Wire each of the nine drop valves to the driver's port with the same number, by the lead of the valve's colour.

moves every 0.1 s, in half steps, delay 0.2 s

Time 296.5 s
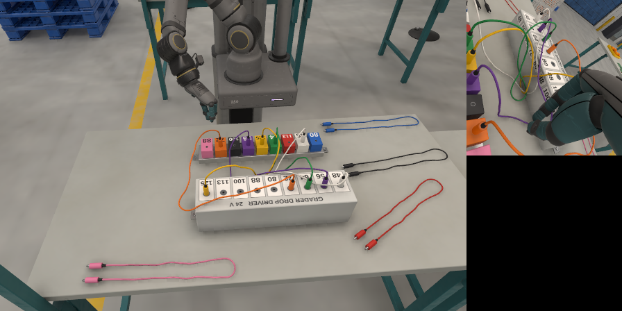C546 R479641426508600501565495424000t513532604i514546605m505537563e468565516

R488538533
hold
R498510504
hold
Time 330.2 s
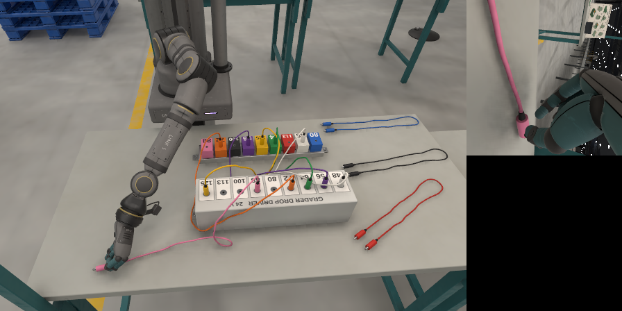C546 R419682331431570481524498403006t513526603i513552604m506536562e473611427

R498512500t500498501i500504501
Rt501498501
R500506500500500500500i499503501
Rt501497501
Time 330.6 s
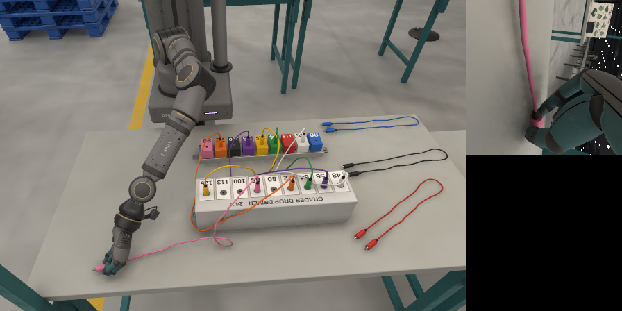C546 R418684331431570481524498403006t512526604i513552605m506536562e473614426

R498506500t502501501i500501501
R498506500t501504501i500497501
Ri500496500
Rt502506500i501494500
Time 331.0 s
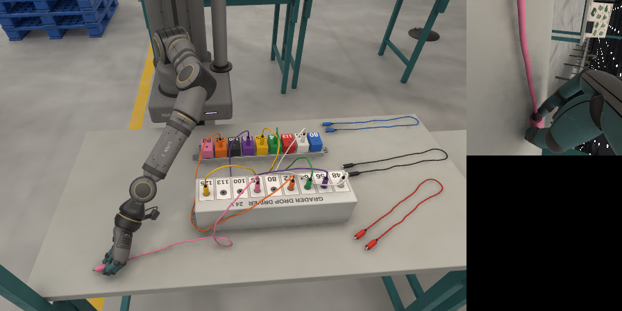C546 R418684331431569481524497403006t511526604i513553605m506536562e473614426

Rt502504499i501497499
Rt502510497i501491497m500500499
Rt503516494i503485494m500500497
Rt503519493i503480492
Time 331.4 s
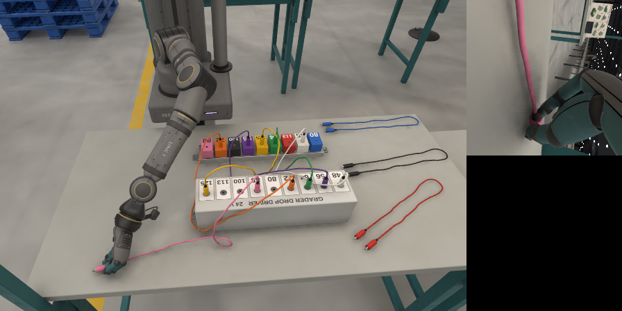C546 R418684331431569481524497403003t511528605i513551606m506536562e474614426

Rm500500497
Rm500500497
hold
Rm500500497
hold
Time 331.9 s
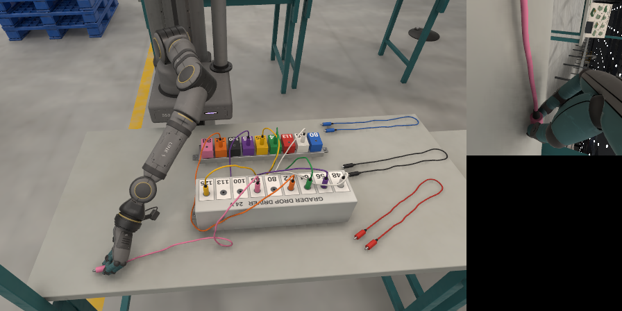C546 R418684330431569480524497403001t512530604i513551606m506536557e474614426

R498502502
R498494502m500500498
R498482502
R498466502
R498452502t502512496i502486495m500501499
R498446502t501508497i501491497m500501499
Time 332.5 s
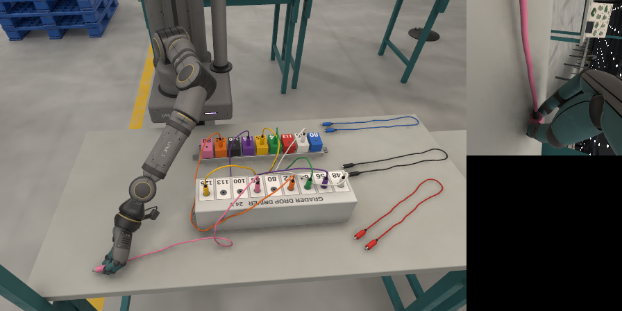C546 R418683331431570481524498403001t512530605i513550606m506537554e473612426

R500458500
hold
hold
hold
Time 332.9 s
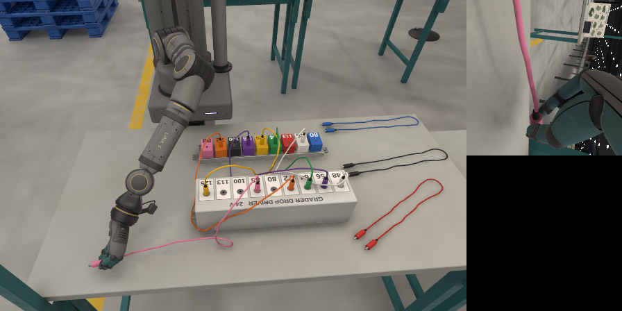C546 R418677331431570481524498403003t512529605i513550606m506537553e472606427

hold
hold
R500472504500498498500
R501444508500494494500
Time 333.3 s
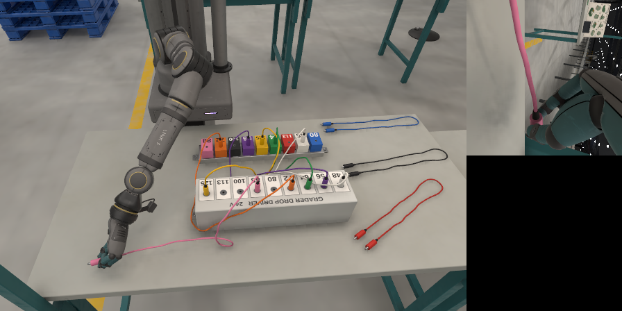C546 R418675331431570481524498403003t512529604i513550606m506538553e472604427

R509410521505484486500e498416524
R516394535508472478500e492394535
R524390556512464473500
R533398572514460471500t502511497i502489496
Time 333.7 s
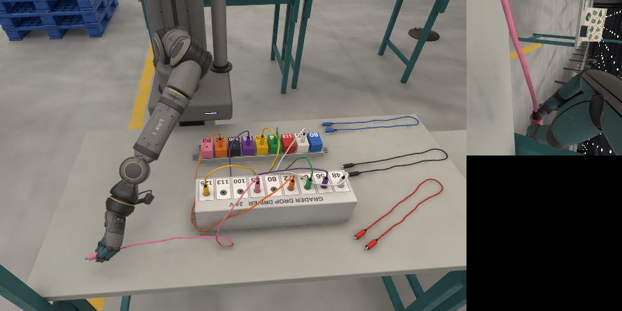C546 R420665332436573478531498405003t512529604i513550606m506538553e472594430

R542412589516458471500t502513496i502487495
R551426600518456469500t502514496i502486495
R555442608520456471500t502516494i503484494
R559456610522456471500t502518493i503483493
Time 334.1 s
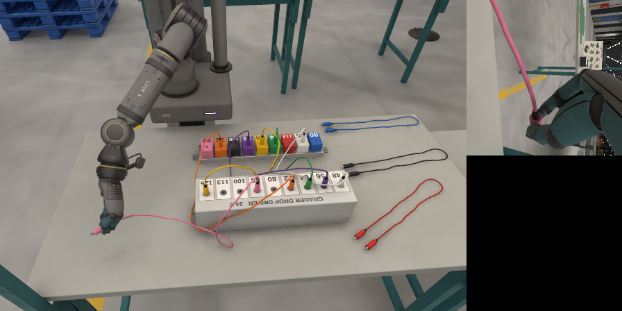C546 R426651344453584471550498413003t512529605i513550605m506538553e469576439

R560468612522458473500t502519493i503482493e481436567
R564476615524458474500
R564484615526458476500
R564488615528456476500
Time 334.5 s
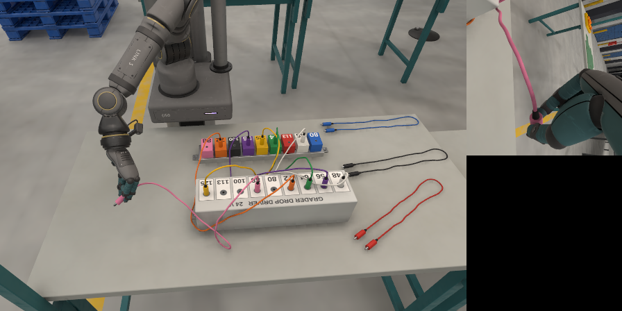C546 R436645361472592472568498427002t511529604i513550606m506537553e465564450

R564494615530456478500
R564496615531456480500
R564498615531456482500
R564500613531456484500
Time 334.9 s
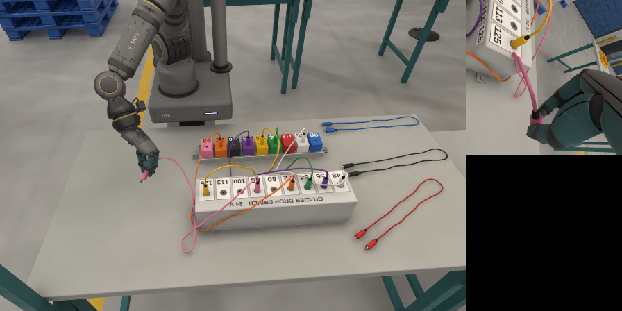C546 R445643377487597479581499442002t511530604i513550606m506537553e463559457

R564504613533458486500
R566506613533458486500
R566510611535458488500
R566514611535456490500
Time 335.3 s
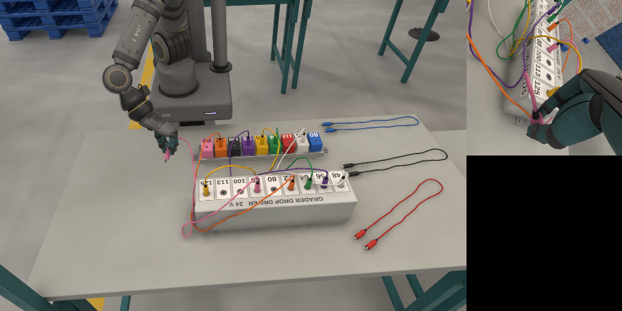C546 R457644397499600496593499464002t511530604i513550606m506537553e459555465

R567520609534456494500
R565528607534456496500
R563544603534458496500
R556558592534460498500e554524468
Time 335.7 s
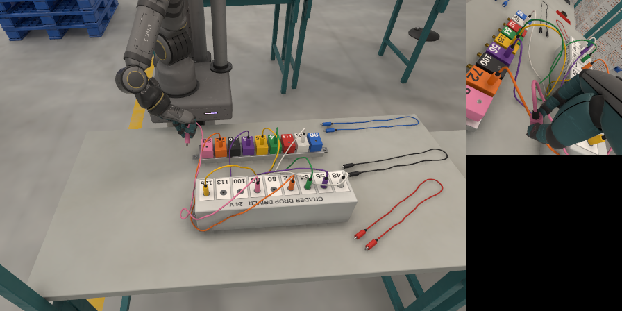C546 R467646412502599511599500483002t511530604i513550606m506537553e459554468

R543568569528468500500
R527568546520478499500t502512496i502486495
R514552523t502509498i501491497
hold
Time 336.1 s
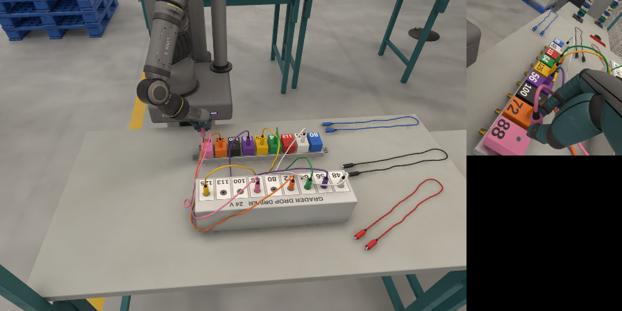C546 R475655426499596528600500503002t511530604i513550606m506537553e465556465

hold
hold
hold
hold
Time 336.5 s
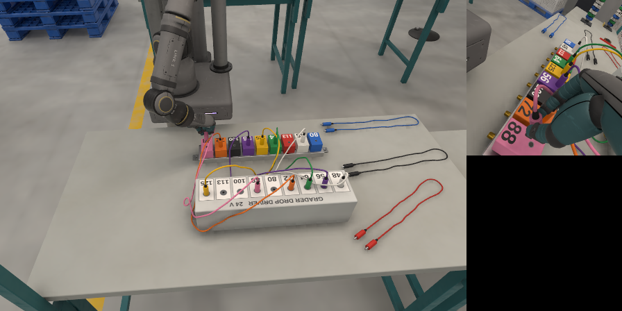C546 R476660428498595531600499507003t512529605i513550606m506537553e469560460

R498504500
R498508500
R498512500
R496514498
R496520498
R498524498
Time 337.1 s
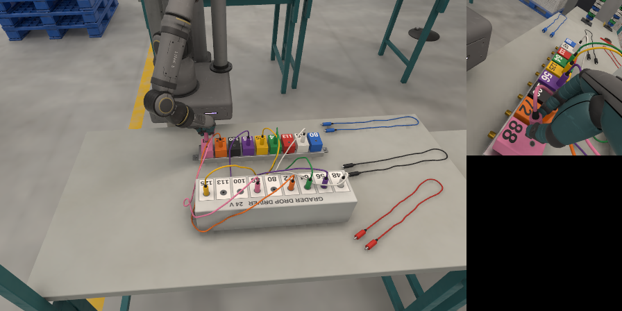C546 R476661428498595531600499507003t512529605i513550606m506537553e470561459

R498524500
R500518500
hold
hold
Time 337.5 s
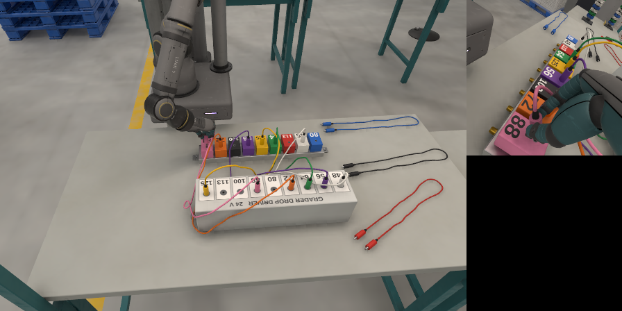C546 R476665428498595531600500507003t512529605i513550606m506537553e472563456

hold
hold
R498502498
R498502494
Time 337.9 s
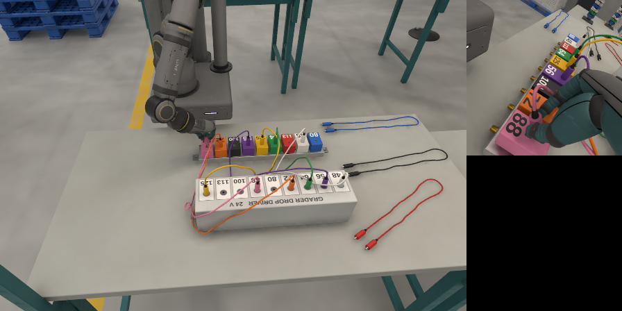C546 R476665428498595531600499507003t513529605i513550606m506537553e472563456

R499500488
R499498482
R502498478t501512496i502488496
R502500476t501514495i502487495
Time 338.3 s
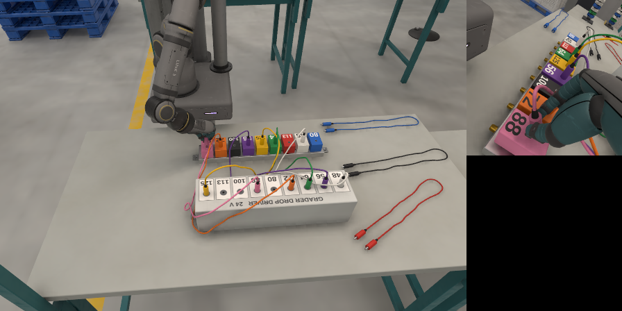C546 R476665427498595531600499507003t513529605i513550606m506537553e472564455

R502500478t501515495i503485495
R499500480t501517494i503483494
R499500488t501519493i503482493
R498500496i502481492
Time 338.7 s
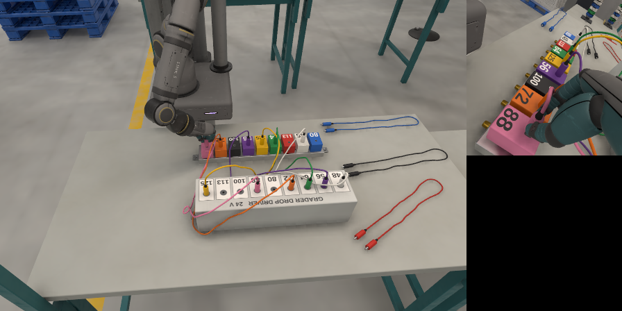C546 R476665425498595531600499507002t513529605i513550606m506537553e472565454

R498498502
R497498508
R499498508
R499500508t503514496i497487495
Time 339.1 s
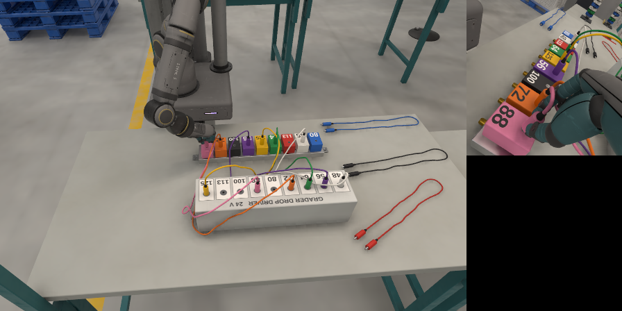C546 R476665423498595531600499507002t512530605i518549606m506537553e473565453

R500502504t504509498i496492497
R500506502
R500508498t504512496i499488496
R500510498t503514495i501486495
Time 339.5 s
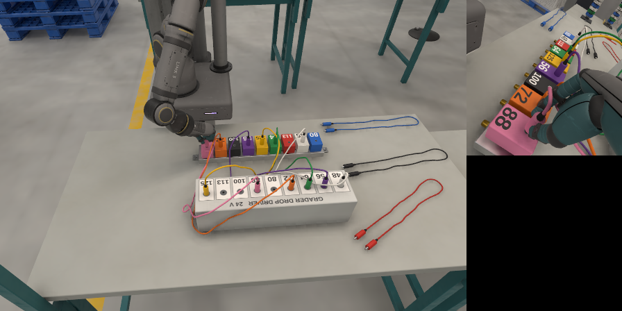C546 R476665425498595531600500507002t510529605i515550606m506537553e472564454

Rt503516494i502484494
Rt503518494i503483493
Rt502519493i503481492
Rt502520493i502480492
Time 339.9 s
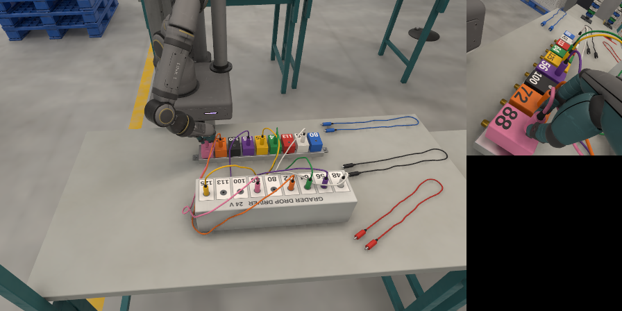C546 R477666425499595531600499507002t513530605i514550606m506537553e473565453

hold
hold
hold
R498506498t504522490i500477489
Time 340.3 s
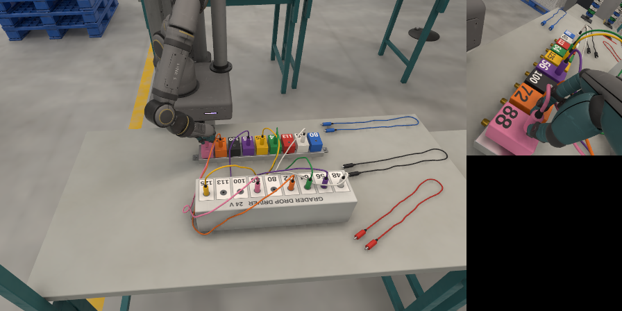C546 R476666424498595531600500507001t511530605i518550606m506537553e473565453

R498510498t505529486i501471484
R498512498t506530485i503470483
R498514498
R498516498
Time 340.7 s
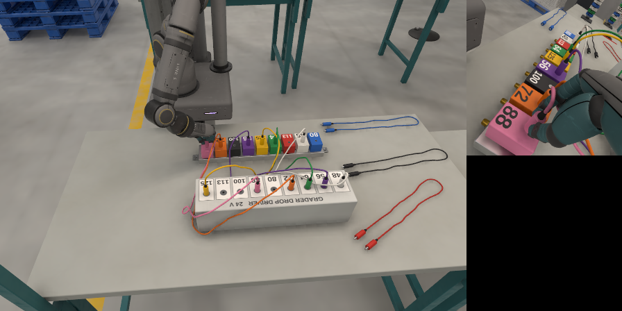C546 R476666424498595531600499507000t510531604i515550606m506537553e473565453

R498516498
R498516498
R498516498
hold
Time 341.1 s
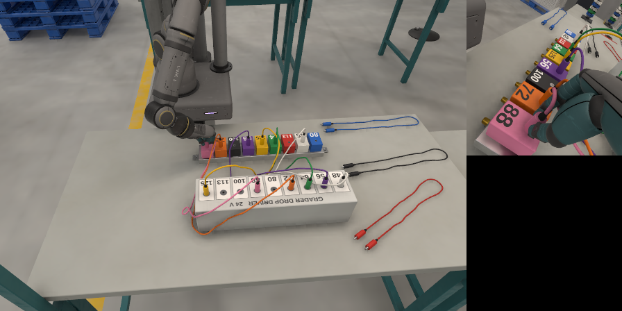C546 R476667424499595531600499507001t510530605i514550606m506537553e473566452

hold
hold
R498504498i505471484
R498496498t504522491i503478490m500500502
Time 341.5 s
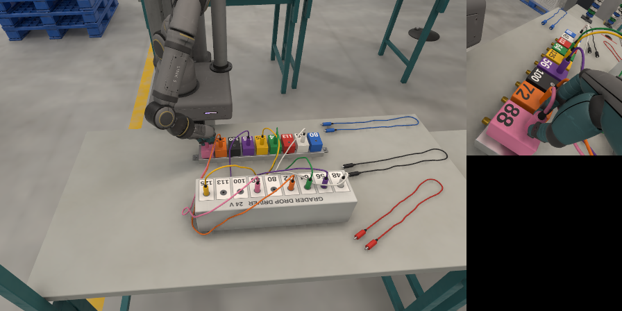C546 R476667425499595531600499507001t511530605i514549606m506537553e473566452

R498494498t503505497i501494497m500500504
R498492496t502494500i499505499m499499508
R498480494t502492500i498506499m499499507
R499462488t502496500i499502500m499500506
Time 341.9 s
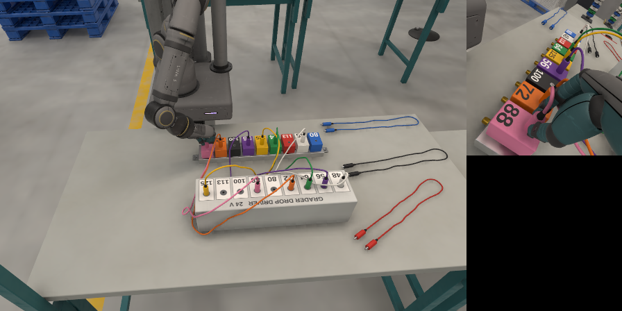C546 R476667424498595531600499507002t511529604i515551606m506537556e473566453

R499428484t501494500i498506500m500500504
R501398480t500496500i498506500
R501372484
R499364492i500502500m500500499
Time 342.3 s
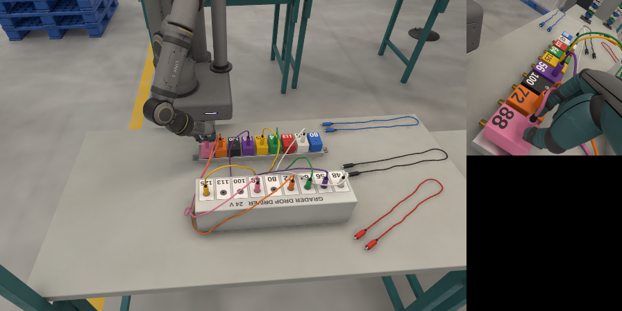C546 R476662423498595531600499507010t513524604i513555605m505536563e471564455

R498378496i501499500
R496402500
R498438500
hold
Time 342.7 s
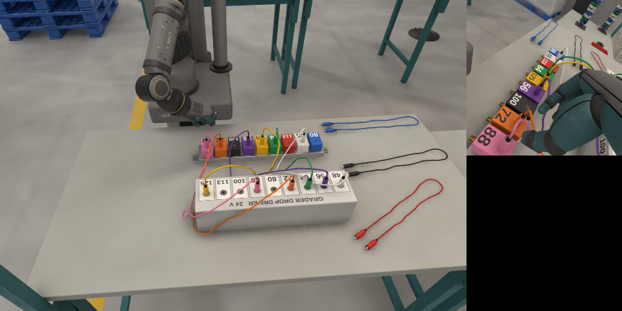C546 R476641421498595531600500507015t513520604i513559605m505536563e462555468

hold
R498496498
hold
hold
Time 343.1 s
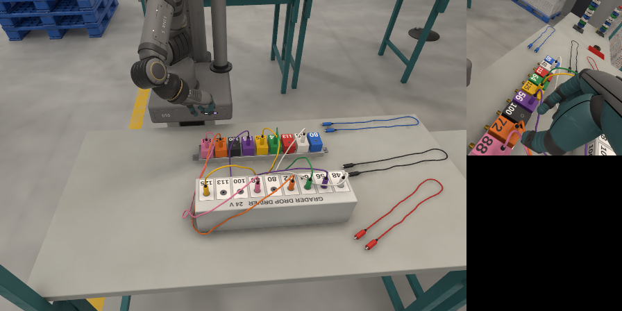C546 R476635421498595531600500507015t513520604i513559605m505536563e460554470

hold
hold
hold
R500500498
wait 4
B499505500
B498512500
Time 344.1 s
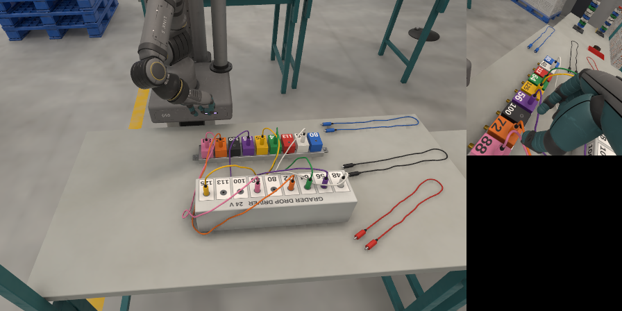C546 R476635421498595531600500507015t513520604i513559605m505536563e460554469

B497522500
B496531501
B495540501
B494547501
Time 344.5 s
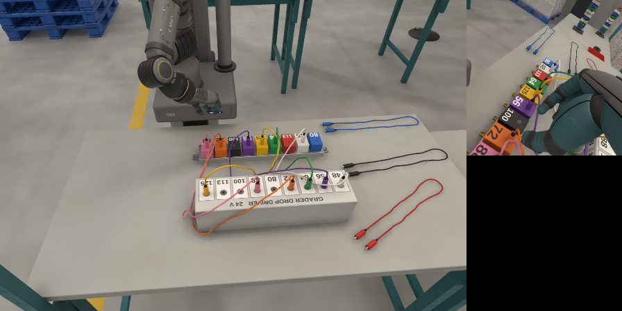C546 R482635422499595531600499507015t513520604i513559605m505536563e464554470

B493554500
B492560500
B492566501
B491570501
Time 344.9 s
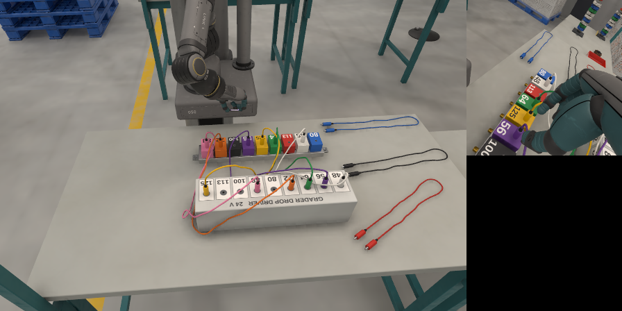C546 R505635427498595531600499507015t513520604i513559605m505536563e489554475

B491572501
B490573501
B490574501
B490574501
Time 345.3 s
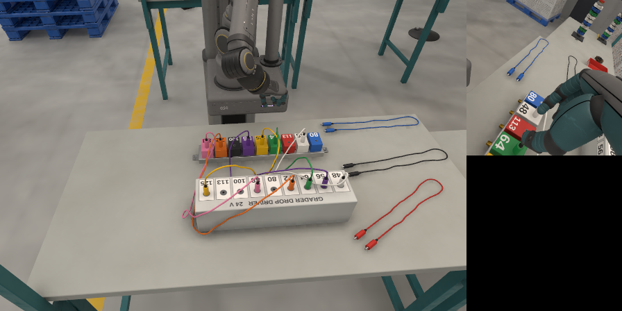C546 R534635433498595531600500507015t513520604i513559605m505536563e518554481

B491572501
B491568501
B492563501
B493558500
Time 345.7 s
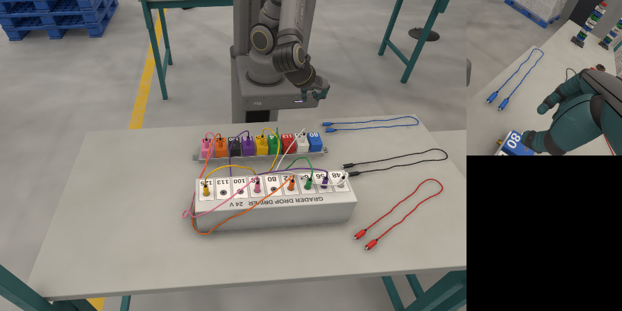C546 R564635439498595531600500507015t513520604i513559605m505536563e547554487

B494552500
B494545500
B495536501
B496528501
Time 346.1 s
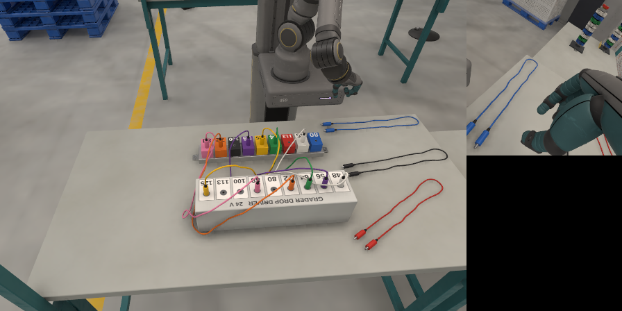C546 R586635443498595531600500508015t513520604i513559605m505536563e568554491

B498519500
B499509500
hold
hold
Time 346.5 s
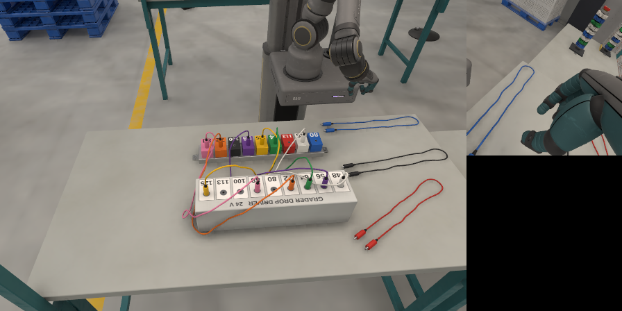C546 R594635445498595531600500508015t513520604i513559605m505536563e577554493

hold
hold
R503502488494508500500
R506504476488516499500
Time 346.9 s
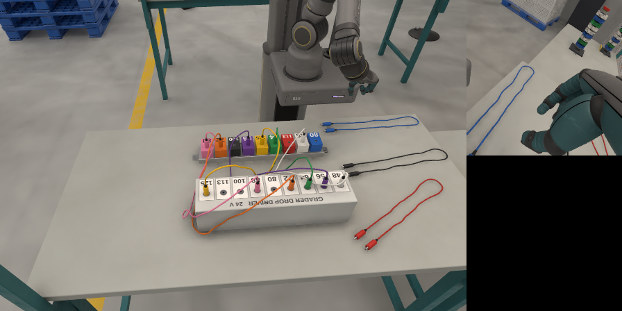C546 R594635445498595531600500508015t513520604i513559605m505536563e577554493

R511508461480526499500
R516510449474534500500
R518512441470538502500
R518512439468542504500
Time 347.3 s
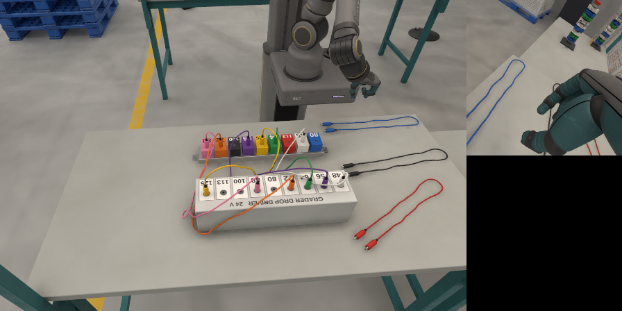C546 R595636440501597523600500497015t513520604i513559605m505536563e575553494

R520512437468542504500
R520514439468542506500
R520516437467542508500
R520518439469542510500
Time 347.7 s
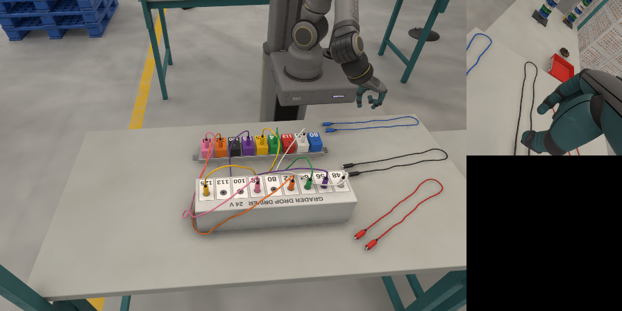C546 R599638430502600506597499475015t513520604i513559605m505536563e572552497

R522520439469542512500
R522522441471542512500
R522526441471542514500
R520530441471542516500
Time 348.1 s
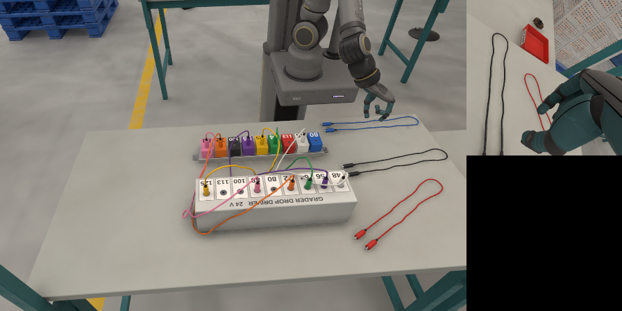C546 R602641420496599490589499454015t513520604i513559605m505536563e572552499

R520532441473542518500
R520536441473542520500
R520538443474542522500
R520544447476542522500e598538481
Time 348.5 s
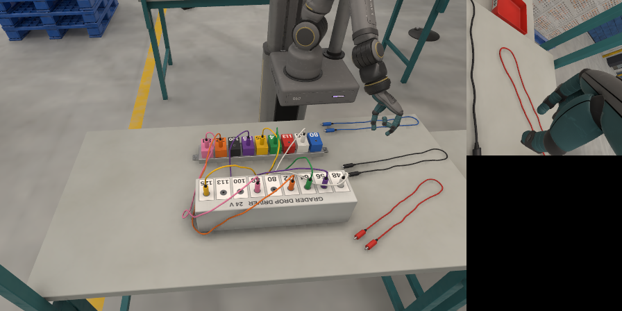C546 R605646410484596478577498436015t513520604i513559605m505536563e579553496

R517548451478542525500
R515550455478542527500
R512550465478542527500
R507550480480540527500
